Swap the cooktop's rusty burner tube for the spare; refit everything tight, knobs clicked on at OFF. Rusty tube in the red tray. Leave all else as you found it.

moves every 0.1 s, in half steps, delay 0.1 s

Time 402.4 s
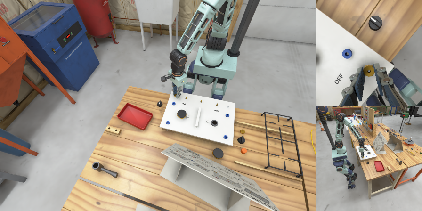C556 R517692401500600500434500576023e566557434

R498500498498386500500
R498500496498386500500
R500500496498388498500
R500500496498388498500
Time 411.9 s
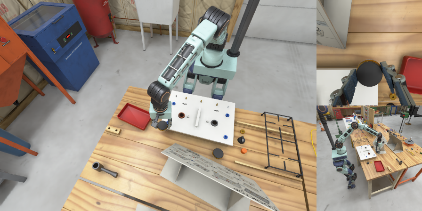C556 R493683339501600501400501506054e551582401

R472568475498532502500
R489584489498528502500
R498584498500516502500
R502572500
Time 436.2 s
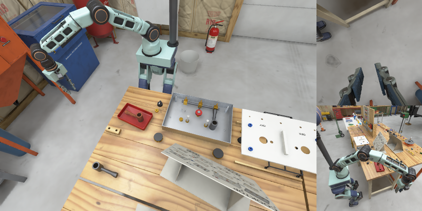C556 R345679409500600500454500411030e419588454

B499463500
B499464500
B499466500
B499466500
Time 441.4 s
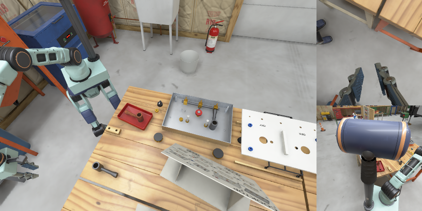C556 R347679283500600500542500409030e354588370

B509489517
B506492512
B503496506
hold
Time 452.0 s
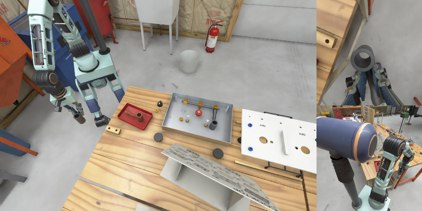C556 R376678364500600500407500464015e378559436

B472540443
B471540441
B471540441
B471540441
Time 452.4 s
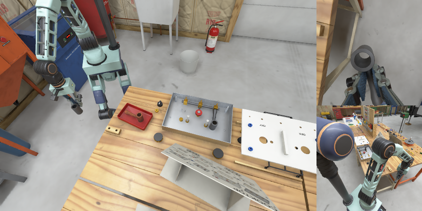C556 R370678380500600500402500481015e383559451

B472540442
B472538445
B473536447
B474535448
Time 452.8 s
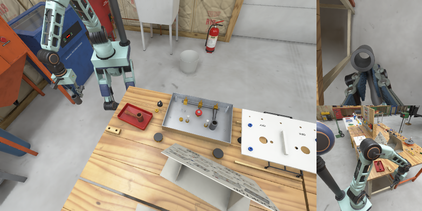C556 R366678398500600500400500499015e391559466

B476533451
B478531455
B479529458
B481526462
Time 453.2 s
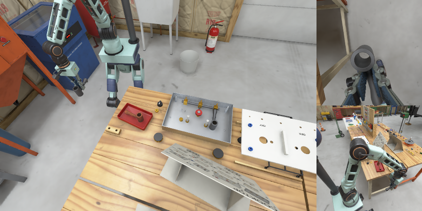C556 R364678413500600500401500514015e400559476

B483522467
B485519472
B487516476
B491512481
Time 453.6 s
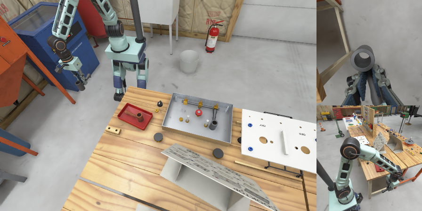C556 R365678424500600500403500524015e408559483

B494508487
B496505493
hold
B500502499
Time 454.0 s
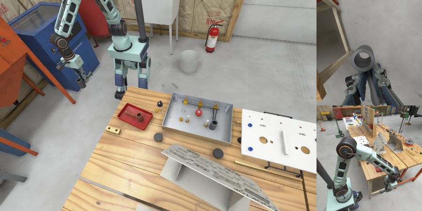C556 R366678428500600500404500528015e411559485

B500503500
B500505500
B500508500
B500510500
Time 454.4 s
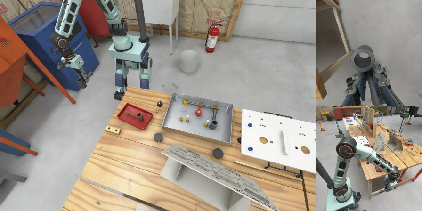C556 R367678428500600500404500528015e412559485

B500512500
B501514500
B501516500
B500518500
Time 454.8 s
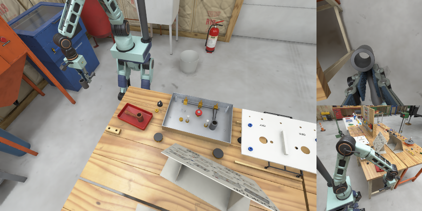C556 R372678426500600500404500528015e417559483

B500520500
B501522500
B501523500
B501525500
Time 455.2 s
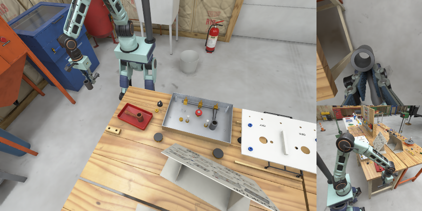C556 R380678424500600500404500528015e425559481

B501526500
B501528500
B500529500
B500531500
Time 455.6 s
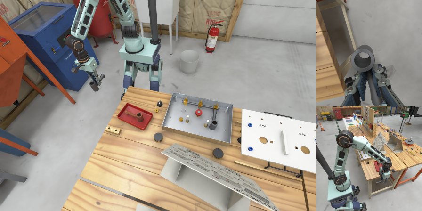C556 R392678419500600500404500528015e439559476

B501532500
B502534500
B501535500
B501535500
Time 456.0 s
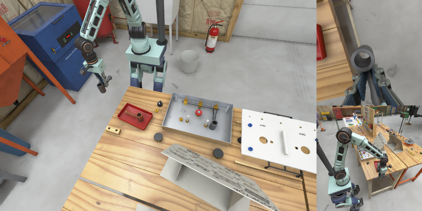C556 R404678415500600500404500528015e449559472

B501536500
B501538500
B501538500
B501538500
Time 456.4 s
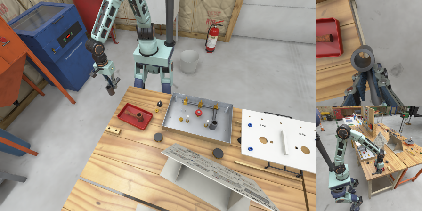C556 R420678410500600500404500528015e465559467

B501539500
B501540500
B501540500
B501540500
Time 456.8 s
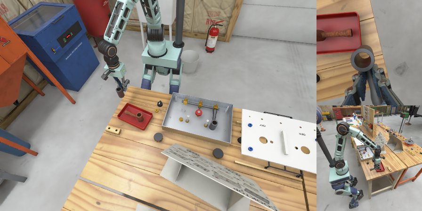C556 R436678405500600500404500528015e481559462

B502540500
B502540500
B501540500
B501540500
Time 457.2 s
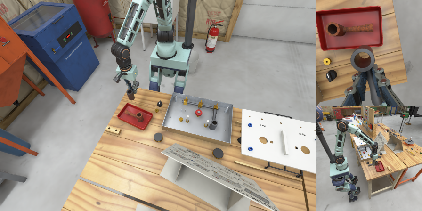C556 R455678398500600500404500528015e502559455

B501540500
B501539500
B501538500
B501537500
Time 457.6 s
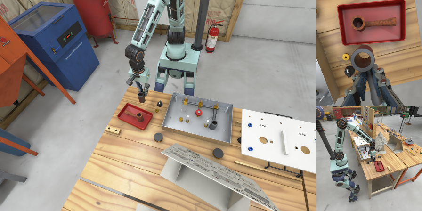C556 R470678394500600500404500528015e514559451

B501536500
B501536500
B501535500
B501533500
